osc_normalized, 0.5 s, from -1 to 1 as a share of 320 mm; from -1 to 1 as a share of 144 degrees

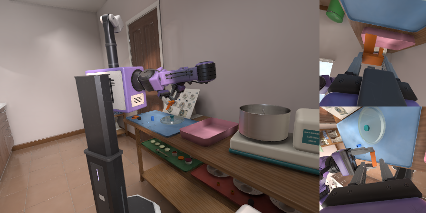R 424 -195 266, 20 54 -82, -28 -77 -57, 40. L 435 -157 217, -30 -75 -59, 93 -38 0, 57. Base. Camera -638 -767 463, 81 54 -22, 54 -84 -7

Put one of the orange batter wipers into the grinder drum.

[0.000, 0.000, 0.000, 0.000, 0.000, 0.000, 0.15, 0.001, -0.001, 0.003, -0.002, 0.002, 0.002, 0.00, 0.000, 0.000, 0.000]
